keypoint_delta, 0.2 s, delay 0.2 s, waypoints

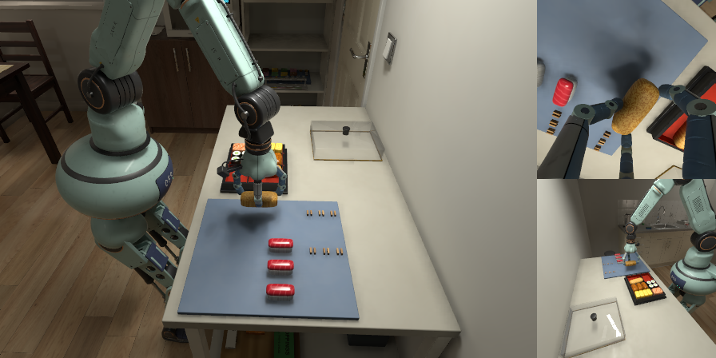R -24 559 634, 0 100 0, 2 0 100, 70, tips 0 -14 147, 49 29 147, -50 29 147. Base. Camera 641, 0 62 79, 100 0 0

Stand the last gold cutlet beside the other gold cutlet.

R509500577500500516499500486t500502499i496498500m505498500 B499500500
